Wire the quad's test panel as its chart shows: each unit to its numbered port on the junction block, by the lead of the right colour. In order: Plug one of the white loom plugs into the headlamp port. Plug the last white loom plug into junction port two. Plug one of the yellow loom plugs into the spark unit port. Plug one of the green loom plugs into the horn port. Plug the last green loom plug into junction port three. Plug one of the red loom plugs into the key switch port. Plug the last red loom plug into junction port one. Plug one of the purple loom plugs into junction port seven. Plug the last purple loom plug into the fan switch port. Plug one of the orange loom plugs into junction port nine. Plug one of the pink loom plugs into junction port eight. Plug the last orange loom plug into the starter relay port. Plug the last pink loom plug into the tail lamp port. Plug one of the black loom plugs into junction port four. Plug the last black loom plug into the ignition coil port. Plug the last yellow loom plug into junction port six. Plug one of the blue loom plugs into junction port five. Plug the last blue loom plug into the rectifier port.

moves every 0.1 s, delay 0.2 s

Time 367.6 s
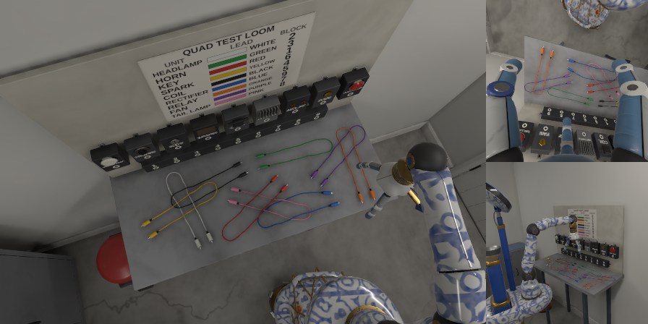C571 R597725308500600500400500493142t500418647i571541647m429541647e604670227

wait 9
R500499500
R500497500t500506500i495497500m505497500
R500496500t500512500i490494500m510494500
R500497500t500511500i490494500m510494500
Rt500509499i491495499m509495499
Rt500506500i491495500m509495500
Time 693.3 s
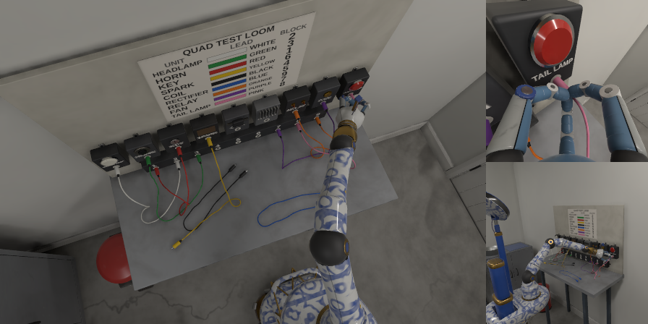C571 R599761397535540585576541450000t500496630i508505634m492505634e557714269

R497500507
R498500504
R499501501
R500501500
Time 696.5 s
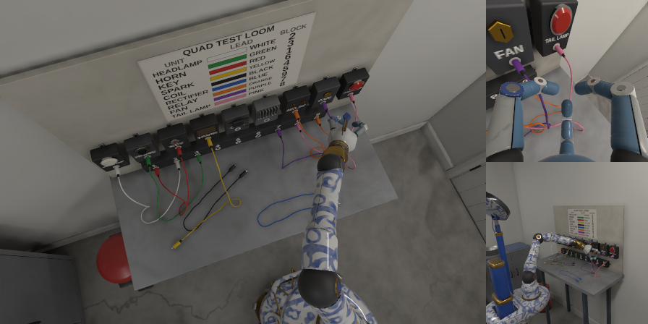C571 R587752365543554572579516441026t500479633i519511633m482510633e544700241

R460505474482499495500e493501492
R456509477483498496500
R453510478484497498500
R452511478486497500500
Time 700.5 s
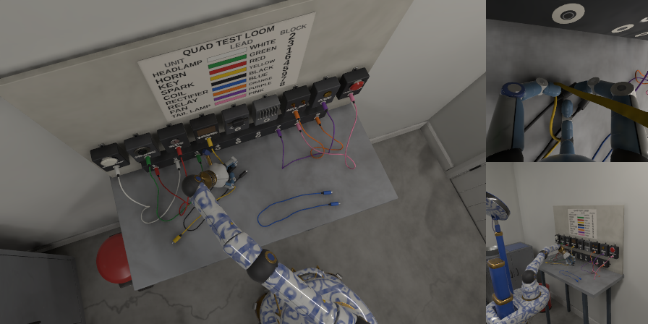C571 R489804346544577547589468468025t500481631i519511633m482511633e516752257

Rt500496503
Rt500496503m498500500
Rt500495503
hold
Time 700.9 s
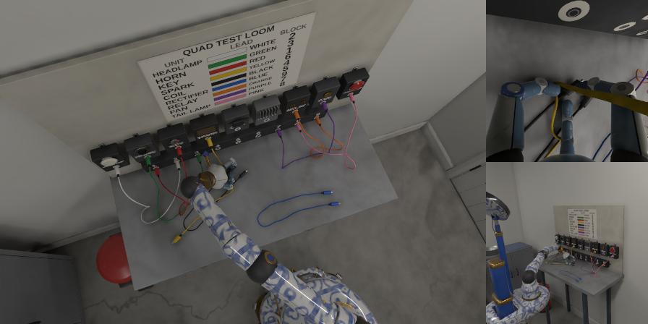C571 R489804346544577547589468468025t500480632i519511633m483511632e516752257

hold
hold
Rt500501502i497498500m502498501
R499503499t500504501i495497500m503497501
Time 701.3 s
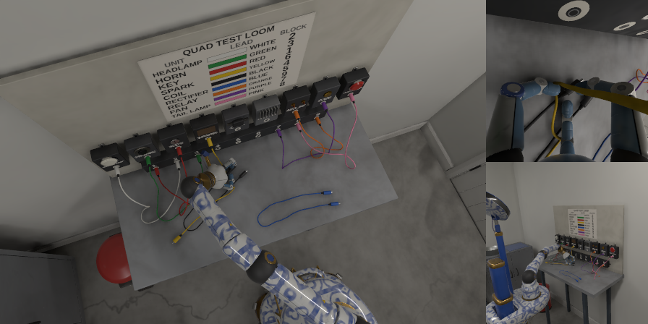C571 R489804346544577547589469468026t500480632i519511633m482511632e516752256

Rm504497500
Rt500504500i495497499m504497499
Rt500503501i495497500m504497500
Rt500503501i495498500m504497500
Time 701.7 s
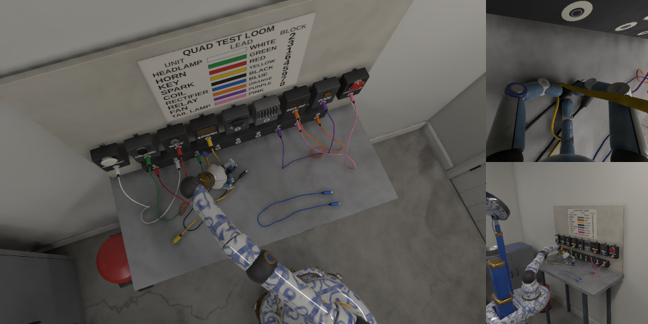C571 R488805345544577547589468469017t500485632i514508633m485509633e516752257

Rt500503501i495498500m504497500
Rt500504501i500500499m500499500
Rt500504500m499500499
Rt500504501i501500500
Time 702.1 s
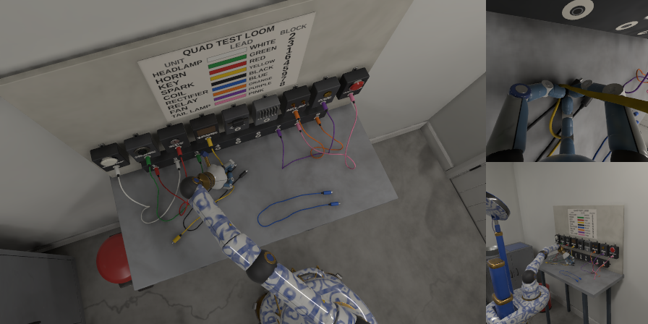C571 R488805345544577547589468469008t500489632i510506633m488508634e516752257

Rt500504500
Rt500502498i495497497m506495496
Rt500509492i486492489m515489488
Rt500515487i479488480m523485479
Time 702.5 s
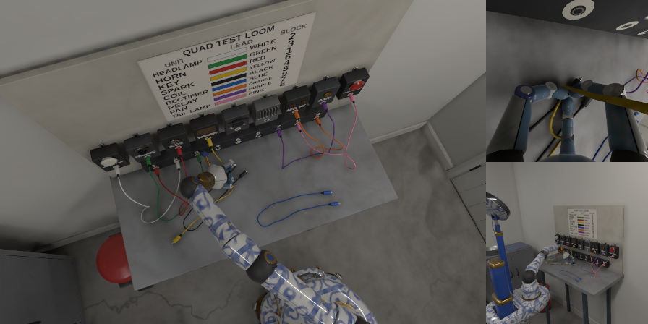C571 R488805345544577547589468469006t500494632i511506633m487509633e516753257

R500501500t500515488i481489482m524484477
Rm521486479
Rt500514489m518488482
Rt500499503i501499503m499499503
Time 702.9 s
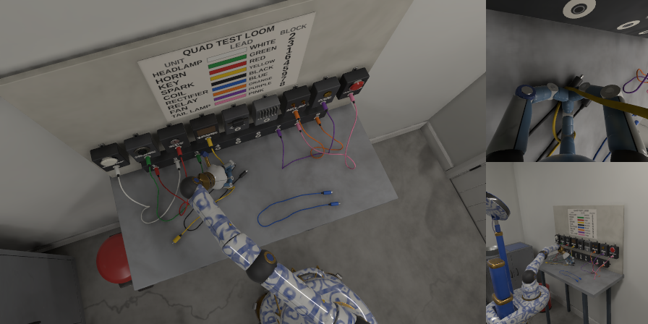C571 R488805345544577547589468469000t500496630i506505630m494505630e516753257

Rt500502503i499498503m502498503
Ri498498502m502497502
R501500500t500505500i496497500m504496499
R501495501i495496499m506495498
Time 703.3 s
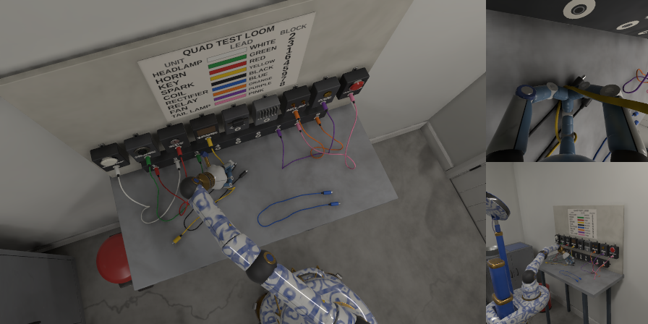C571 R488805345544576547589468469000t500495633i507505633m493505634e516752256

R501489501m506495498
R501483500i494495498m507495497
R500479500t500506495i494496495m507495494
R500483500t500514489i485491486m516490485
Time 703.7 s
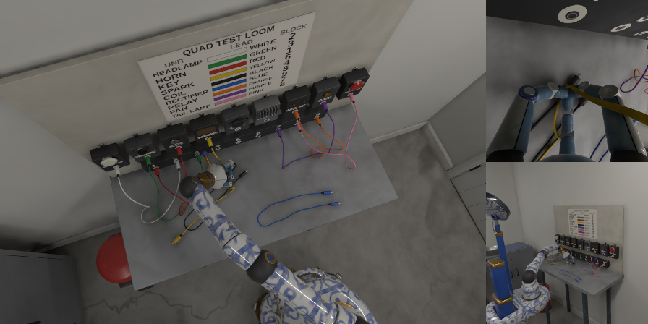C571 R488801345544577547589468469000t500495636i507505635m493505636e517751257

Rt500520482i477486476m524485474
Rt500522480i475485472m526484470
Rt500521481i476485473
Rm525484471
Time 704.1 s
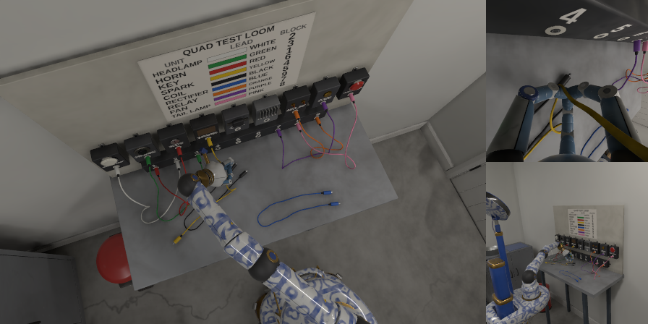C571 R488796345544576547589468469000t500496634i506505634m495505635e518750258

hold
R500496500
R500491500
R501489500
R501491500
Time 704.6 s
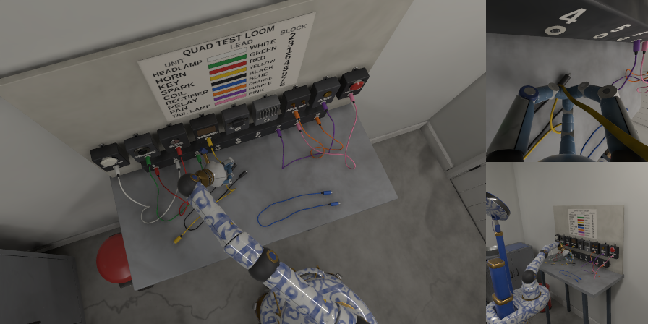C571 R488795345544576547589468469000t500497634i506505634m495505635e518750258

R500494500
hold
hold
hold
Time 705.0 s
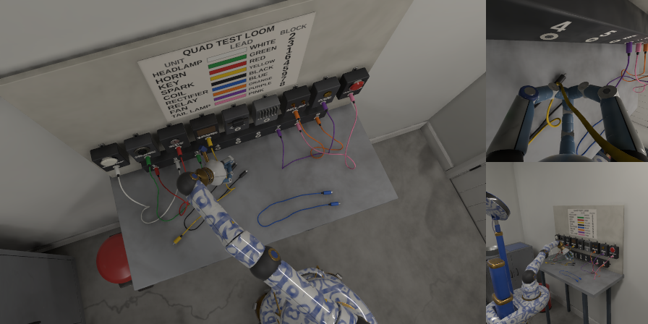C571 R488792345544576547589468469000t500497634i506505634m495505635e519750259

hold
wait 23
R502491493t500519482i477485475m524484473
R505482485t500509489i486491484m514490483
R507475479t500493497i502500495m498500494
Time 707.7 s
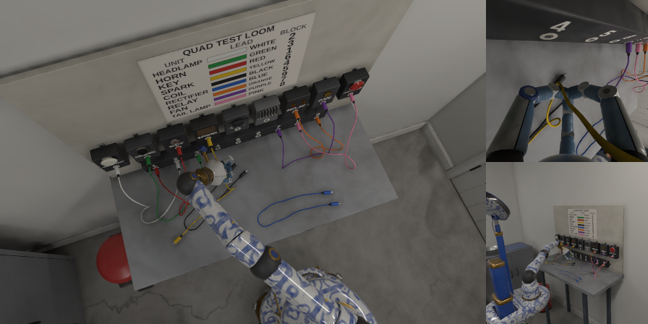C571 R489791345544576547589468469000t500497634i506505634m495505635e518747257

R509473478t500485498i512506499m488506498
R510473478t500483501m488506500
R511472478499501500500t500485501
R516472480t500491501i504502501
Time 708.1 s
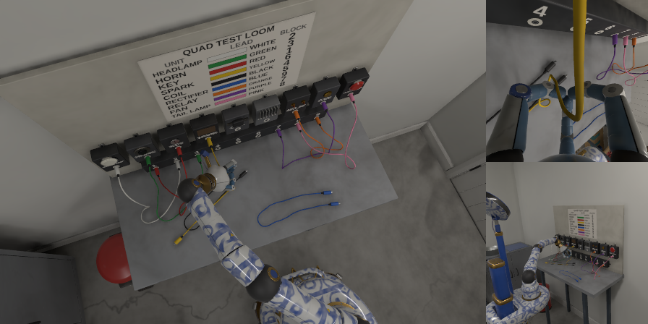C571 R492779335544576547589468469017t500483632i514508632m486508632e516730243

R524473482t500495500
R533475485t500499500
R539476489t500504500
R542477491t500505500
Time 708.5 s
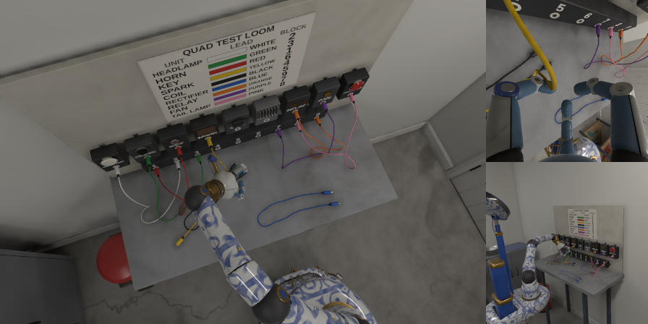C571 R502768327544577547589468469029t500474633i518510633m482510632e522715232

R543478491
R543479492
R541479493
R535482493
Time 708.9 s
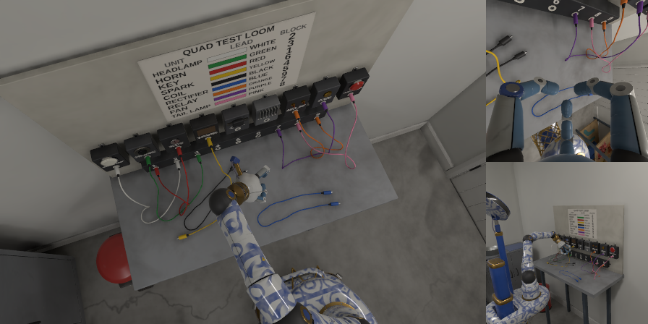C571 R521758324544577547590468469025t500478633i518510633m482510632e533702223

R528486495
R517491497
R508495499
hold
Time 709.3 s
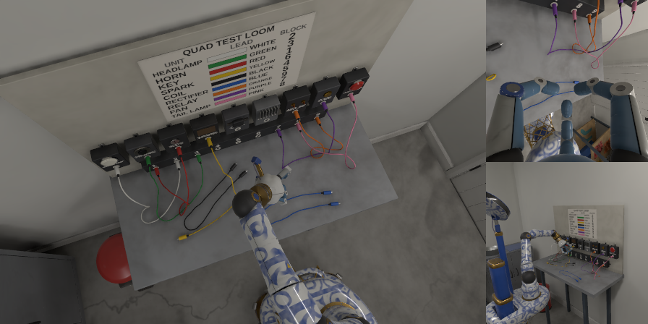C571 R533752321544577547589468469025t500479633i518510633m482510632e541695220

hold
hold
B502503500
B508514500
R499500500 B515527500
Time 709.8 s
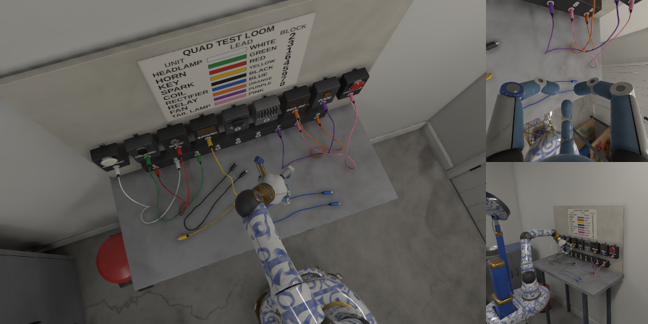C571 R534752321544577547589468468025t500479633i518510633m482510632e541695220

R497501500500500500500 B521538500
B524544500
B525545499
B523542499
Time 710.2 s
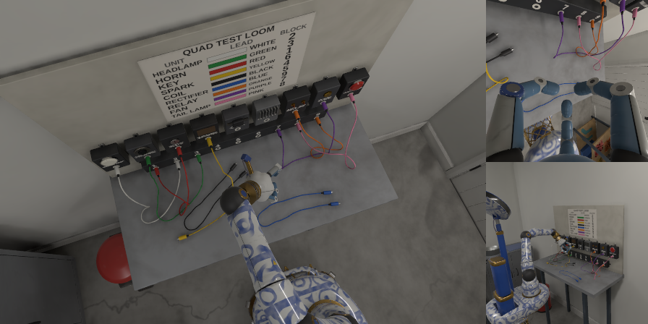C571 R519752324544577547589468468025t500479633i518510633m482510632e524695223

B518533500
B511521500
hold
hold
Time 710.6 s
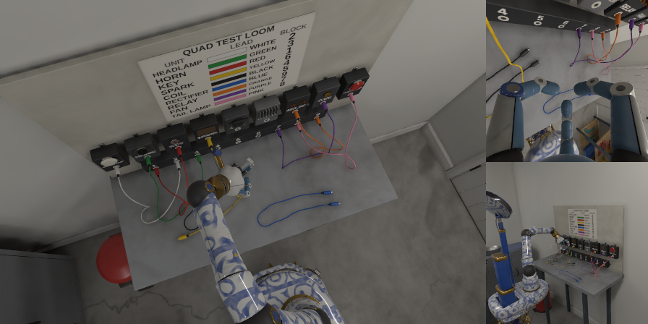C571 R500752328544577547589468468025t500479633i518510633m482510632e508695226

hold
hold
hold
hold
